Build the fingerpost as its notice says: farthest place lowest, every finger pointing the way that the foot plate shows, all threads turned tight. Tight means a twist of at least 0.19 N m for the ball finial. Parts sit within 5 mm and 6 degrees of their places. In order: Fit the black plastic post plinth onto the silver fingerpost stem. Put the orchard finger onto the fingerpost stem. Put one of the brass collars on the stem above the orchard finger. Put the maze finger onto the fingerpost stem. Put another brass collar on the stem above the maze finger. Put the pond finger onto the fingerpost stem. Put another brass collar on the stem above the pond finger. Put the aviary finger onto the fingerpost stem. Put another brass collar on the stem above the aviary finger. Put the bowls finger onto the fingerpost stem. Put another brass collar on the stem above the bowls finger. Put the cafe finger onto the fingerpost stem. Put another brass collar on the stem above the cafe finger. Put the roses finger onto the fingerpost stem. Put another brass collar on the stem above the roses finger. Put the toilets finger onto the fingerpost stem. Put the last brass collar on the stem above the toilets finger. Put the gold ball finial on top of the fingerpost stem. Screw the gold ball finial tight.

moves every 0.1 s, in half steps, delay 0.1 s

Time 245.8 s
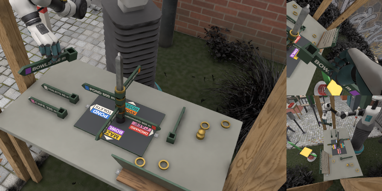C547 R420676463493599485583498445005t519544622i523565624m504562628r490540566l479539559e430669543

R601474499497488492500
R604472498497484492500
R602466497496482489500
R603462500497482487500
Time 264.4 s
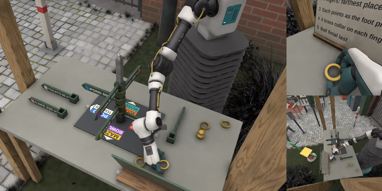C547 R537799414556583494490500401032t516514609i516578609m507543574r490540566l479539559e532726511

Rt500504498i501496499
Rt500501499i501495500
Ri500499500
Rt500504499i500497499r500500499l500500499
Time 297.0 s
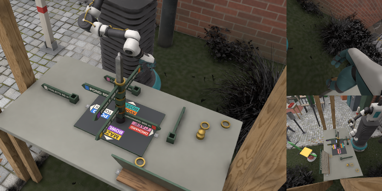C547 R514781565506600493589498545042t515519624i523575625m506575625r490540566l478539559e426721599

R433486464499466488500
R433484464499468488500
R429482462499468488500
R427482459497466487500
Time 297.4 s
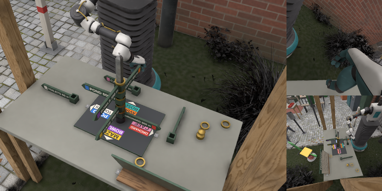C547 R500779557515599494575492565042t515519624i523575625m506575625r490540566l478539559e421704591

R420478454497466487500
R415476451499466488500
R422476454499470488500
R434480462500474491500
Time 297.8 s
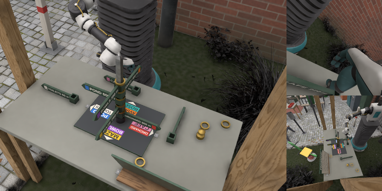C547 R484775547525597497557487581042t515519624i523575625m506575625r490540566l478539559e422699587

R451484473499480493500
R466488483500486496500
R481492493
R494496499
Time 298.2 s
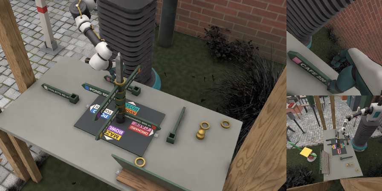C547 R475772542530595501546485587042t515519624i523575625m506575625r490540566l478539559e424700586

hold
hold
hold
R507512504t500502500m500499500
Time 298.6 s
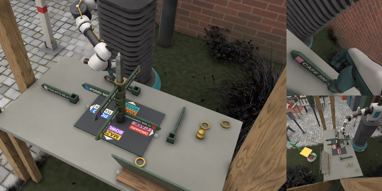C547 R474772541530595501546485588042t515519624i523575625m506575625r490540566l478539559e425701586

R512530504t501510499i500496500m500495499r500500499l501500499
R518546504t500503500i500499500m500498500r500500501l501500500
R518550504t501511498i500494499m500494498r500500498l501500499
R518550504t499497501i501499501m500500501r500500501l500500501
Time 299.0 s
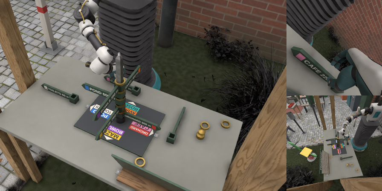C547 R477781542530595501546485588032t516525624i523573625m506572625r490540565l479539559e430710588

R516546504
R514536503i500502501m500502501
R510526503
R505514503t500499500
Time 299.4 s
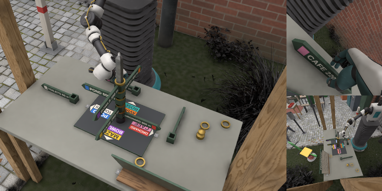C547 R480789542530595501546485588035t515522625i524572626m506572625r490540566l479539559e438717589

R501504503499498502500
hold
hold
hold
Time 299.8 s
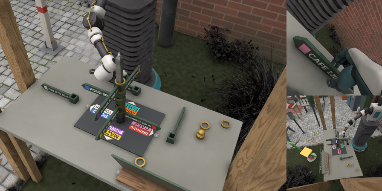C547 R480790542530596501545485588036t515522625i523573626m506572625r490540566l479539560e439718589

hold
hold
R500494504
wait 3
Rt501508500i498493500m498493500
Rt502519499i499492500m497493502
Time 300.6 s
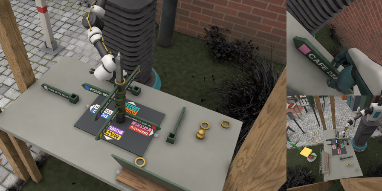C547 R480790542530596501545485588036t515522625i523572626m506572625r490540566l479539560e439718589

Rt503524495i499486496m498493501
Rt504525493i499486496m499492500
Rt504520493i499487496m500491499
Rt504525489i499487495m500491499
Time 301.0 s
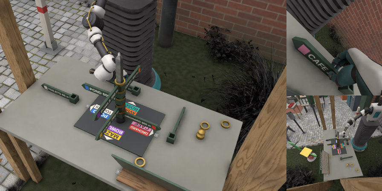C547 R480790542530596501545485588007t517541623i522563625m504563627r490540566l479539560e439718589

Rt504528486m501490498
Rm501489497
Ri498486495
Rt503525486
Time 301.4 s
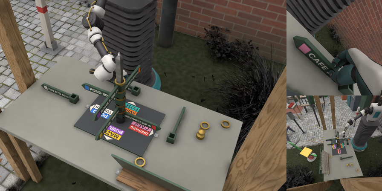C547 R480790542530596501545485588006t518543623i523564625m504563629r490540566l479539560e439718589

Rm500488495
hold
hold
R500478504500502500500
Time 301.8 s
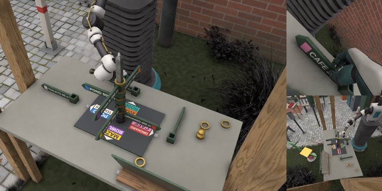C547 R480790542530595501545485588005t518543622i522565625m503563628r490540566l479539560e439718589

R502458505
R512440513497502501500
R527434522497504501500
R545442536498506504500
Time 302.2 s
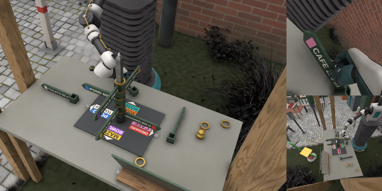C547 R482783543529596500546486588005t520544622i522566625m503562628r490540566l479539560e430711589

R555458543497508505500
R554472540498506504500
R540478531498506504500
R522486518
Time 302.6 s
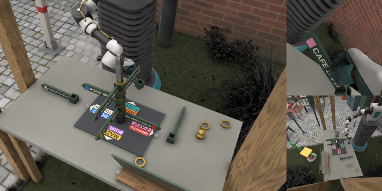C547 R492776550526597497551489586005t520544622i522566625m503562628r490540566l479539560e425706589

hold
hold
hold
hold
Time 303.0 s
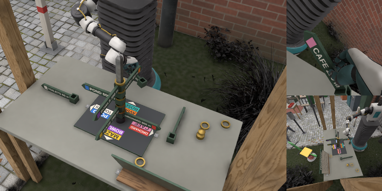C547 R493775551525597497552490585005t520544622i522566625m503562628r490540566l479539560e424705589

hold
R502496501
hold
hold
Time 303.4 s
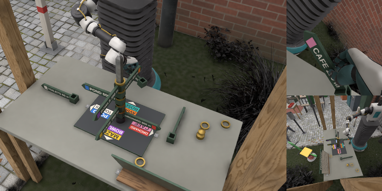C547 R493775551525597497552490585005t520544622i522566625m503562628r490540566l479539560e425706589

hold
R520486514497504501500
R543478526496508503500
R568466534497514505500
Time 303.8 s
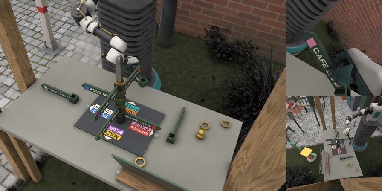C547 R497774553524597495554491584005t520544622i522566625m503562628r490540566l479539560e424705589

R583458535496520507500
R592448530496526507500
R595442520496530507500
R592432508496534507500
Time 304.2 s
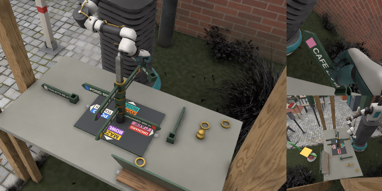C547 R515765558517598489568496574005t520544622i522566625m503562628r490540566l479539560e429713591

R589424495496538507500
R580416484496540507500
R566410475497540505500
R547406463496540504500
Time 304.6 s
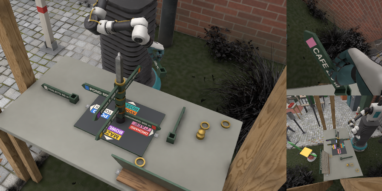C547 R530749555508598484585501553005t520544622i522566625m503562628r490540566l479539560e445723591

R532402453496542504500
R511402443496540503500
R494406432497538501500
R478414422497534501500
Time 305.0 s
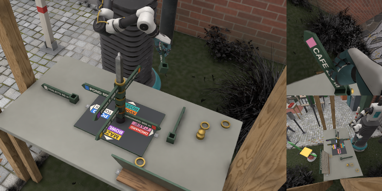C547 R533731543501598481596504527005t520544622i522566625m503562628r490540566l479539560e455719585

R472422417498530499500
R466428411499528497500
R462434410499528497500
R459438408499528497500
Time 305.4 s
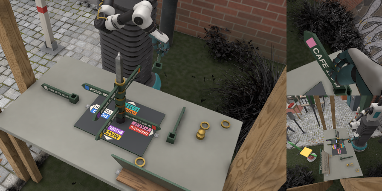C547 R527717525498598481600503507005t520544622i522566625m503562628r490540566l479539560e457709579

R459442408499526497500
R461448413499524497500
R467454423497520496500
R473464442497516496500
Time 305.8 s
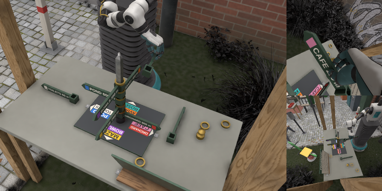C547 R519708506497598482599501490005t520544622i522566625m503562628r490540566l479539560e464701575

R480474459497510496500
R489484481498504499500
hold
hold
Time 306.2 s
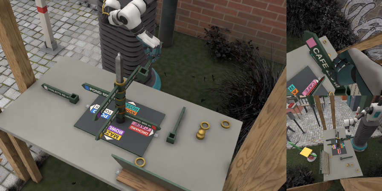C547 R516705500498598482599500485005t520544622i522566625m503562628r490540566l479539560e467697573

hold
hold
hold
hold
hold
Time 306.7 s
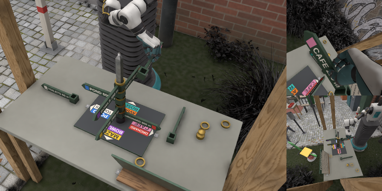C547 R516705500498598482599500485005t520544622i522566625m503562628r490540566l479539560e467697573

R497492505
hold
hold
R500494504
hold
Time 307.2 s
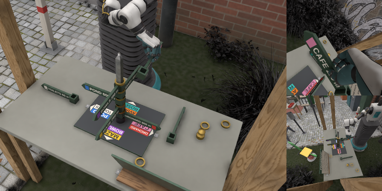C547 R516705500498598482599500485005t520544622i522566625m503562628r490540566l479539560e467697573

B501500499
B503502498
B506505496
R502494505 B509507493
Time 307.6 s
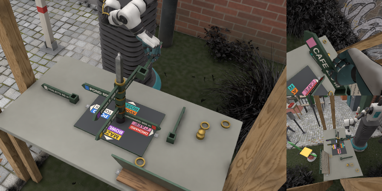C547 R516705500498598482599500485005t520544622i522566625m503562628r490540566l479539560e468697574

B513509490
B516511487
B519513485
B522515483
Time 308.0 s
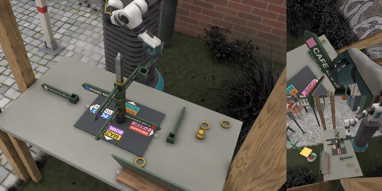C547 R517705499497598482598500481005t520544622i522566625m503562628r490540566l479539560e472697574

B525518481
B528520478
B530521476
B533523474
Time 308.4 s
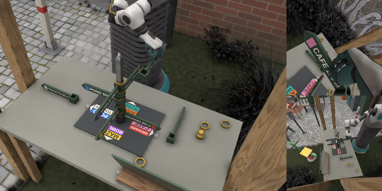C547 R519705498496598482597500475005t520544622i522566625m503562628r490540566l479539560e478697575

B535524473
B538526471
B541528469
B543529467
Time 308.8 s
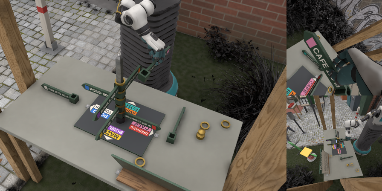C547 R522705495494598483594500466005t520544622i522566625m503562628r490540566l479539560e488697575

B545531465
B546531465
B548532463
B550534461
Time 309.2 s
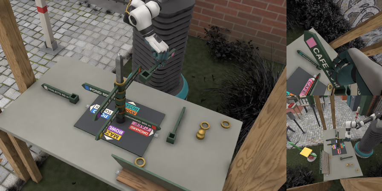C547 R524705491492598483590500457005t520544622i522566625m503562628r490540566l479539560e500697575

B550534461
B552535460
B553536459
B554536458
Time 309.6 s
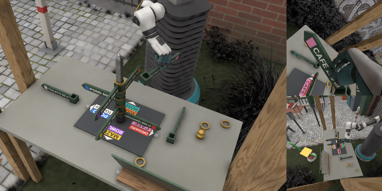C547 R527705486490598484584500446005t520544622i522566625m503562628r490540566l479539560e512697573

B554536458
B554536459
B555537458
B555537458
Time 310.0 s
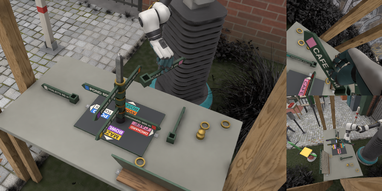C547 R529705481488598486577500436005t520544622i522566625m503562628r490540566l479539560e525697569

B554537458
B554536458
B553535459
B552535460
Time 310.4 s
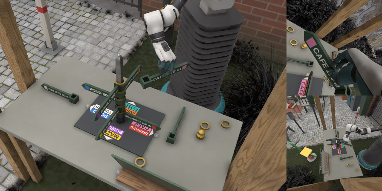C547 R531705476487598487568500427005t520544622i522566625m503562628r490540566l479539560e538697563

B551534461
B550534461
B549533462
B547532464
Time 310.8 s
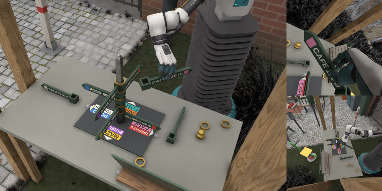C547 R531705471485598489559500419005t520544622i522566625m503562628r490540566l479539560e548697557

B545531466
B542529467
B541528468
B539526470
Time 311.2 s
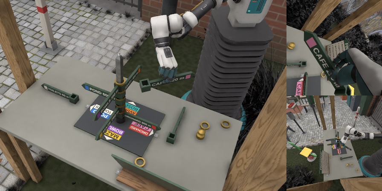C547 R531705467484598490550500414004t520544622i522566625m503562628r490540566l479539560e557697551

B536525472
B533523474
B531521476
B528519478
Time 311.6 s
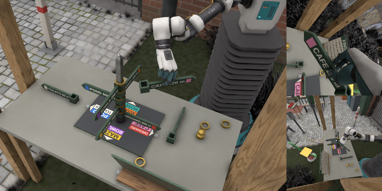C547 R531705463483598492543500410004t520544622i522566625m503562628r490540566l479539560e563697545

B525518480
B522516483
B520514485
B516511487
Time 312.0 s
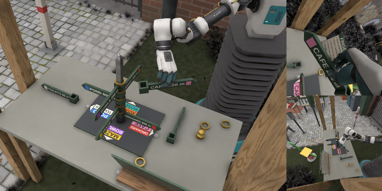C547 R531705461483598493538500408005t520544622i522566625m503562628r490540566l479539560e567697541

B513509490
B510507492
B507505494
B503503497
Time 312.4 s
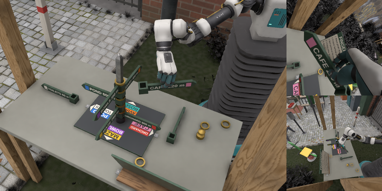C547 R530705460483598493536500407004t520544622i522566625m503562628r490540566l479539560e569697539

hold
hold
hold
hold
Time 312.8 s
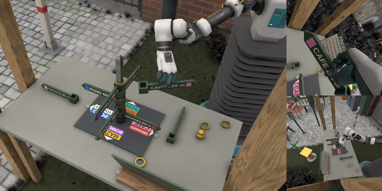C547 R530705460483598493536500407004t520544622i522566625m503562628r490540566l479539560e570697539

hold
hold
hold
hold
hold
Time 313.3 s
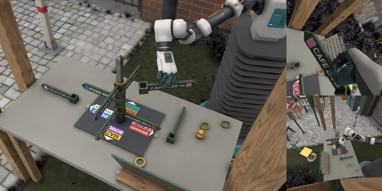C547 R530705460483598493536500407004t520544622i522566625m503562628r490540566l479539560e570697538

R499476502499506502500
R495456502499514502500
R489432504497522501500
R486420506496528503500
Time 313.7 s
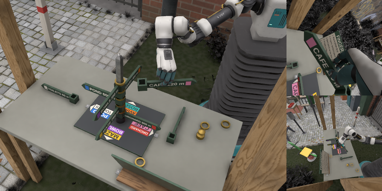C547 R529698460482598494528499404005t520544622i522566625m503562628r490540566l479539560e570694536

R482410513496532504500
R479406519494534504500
R471408526492534503500
R461412525490534502500
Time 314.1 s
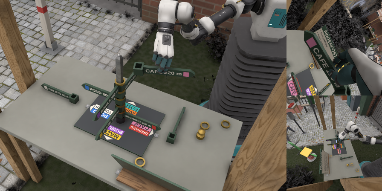C547 R523681463479598494505495400004t520544622i522566625m503562628r490540566l479539560e571687531

R446422522488534501500
R435430519489534499500
R428442527489532499500
R431454535488528501500
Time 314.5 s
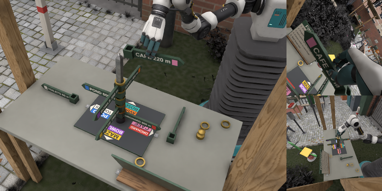C547 R510667467479597492481488402004t520544622i522566625m503562628r490540566l479539560e572675528

R445478535490522502500
R463498529492514503500
R483504516495508502500
hold
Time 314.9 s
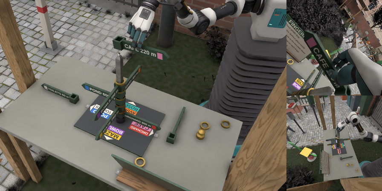C547 R501666472477597490470483406004t520544622i522566625m503562628r490540566l479539560e569674532

hold
R505494503
R504494504
hold
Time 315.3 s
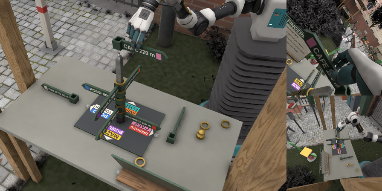C547 R501666472477597489470482406004t520544622i522566625m503562628r490540566l479539560e569675532

hold
R504494506
hold
hold
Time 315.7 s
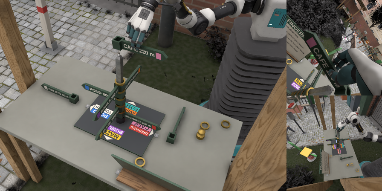C547 R501666473477597489470482406004t520544622i522566625m503562628r490540566l479539560e569675532

hold
R508502502500492500500
R511510501500486500500
R513518502499482502500
R511522501499484502500
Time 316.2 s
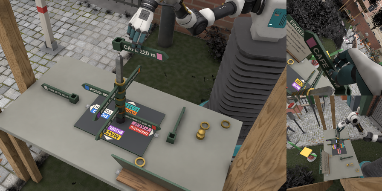C547 R502668472478597488476483404004t520544622i522566625m503561628r490540566l479539560e567677534

R507524504500490500500
R507524504
R505524503
R505524503
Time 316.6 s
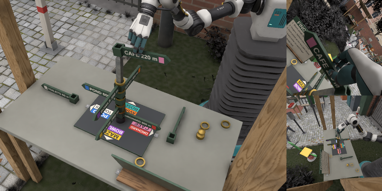C547 R503674472478597487482483403004t520544622i522566625m503561628r490540566l479539560e565681539

R504524504
R504524504
R503524504
R503524504
